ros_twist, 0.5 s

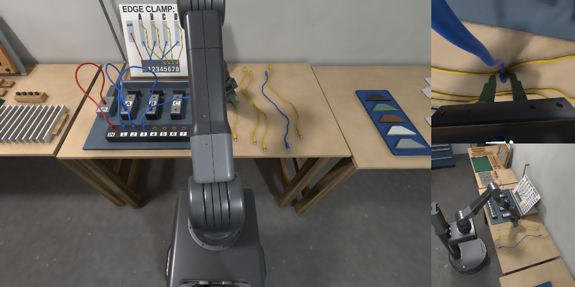R 629 -89 842, 11 -40 -91, 96 27 0, 26. Base. Head 0 55. Camera -95 0 1514, 57 0 -82, 0 -100 0

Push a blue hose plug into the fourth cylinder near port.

twist: {linear: {x: 0.000, y: 0.000, z: -0.001}, angular: {x: 0.02, y: 0.00, z: 0.00}}
gripper: {position: 0.000}
cmd_vel: {linear: {x: 0.000, y: 0.000}, angular: {z: 0.000}}
head: {pan: 0.00, tilt: 0.00}
